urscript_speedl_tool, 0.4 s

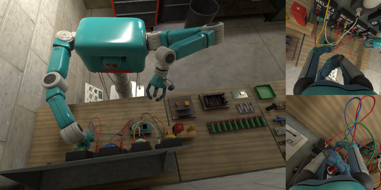R -283 831 101, 0 100 -4, 99 0 10, 0, tips 0 22 80, 16 0 123, 0 -7 98, -16 0 123. L 63 666 288, -18 80 -58, -24 -60 -76, 0, tips 0 -22 80, 15 0 123, 0 7 98, -15 0 123. Base. Camera 1860, 1 91 42, 100 -1 0

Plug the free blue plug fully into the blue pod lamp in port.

speedl(in_tool([-0.002, 0.003, 0.004, 0.02, 0.06, 0.12]), a=5) # right
rq_move(255) # right
set_thumb([0.000, 0.000, 0.000]) # right
set_index([0.000, 0.000, 0.000]) # right
set_middle([0.000, 0.000, 0.000]) # right
set_ring([-0.011, 0.000, -0.001]) # right
speedl(in_tool([0.000, 0.000, -0.001, 0.00, 0.00, 0.00]), a=5) # left
rq_move(255) # left
set_thumb([0.000, 0.000, 0.000]) # left
set_index([0.000, 0.000, 0.000]) # left
set_middle([0.000, 0.000, 0.000]) # left
set_ring([0.000, 0.000, 0.000]) # left
set_base([0.000, 0.000, 0.000])
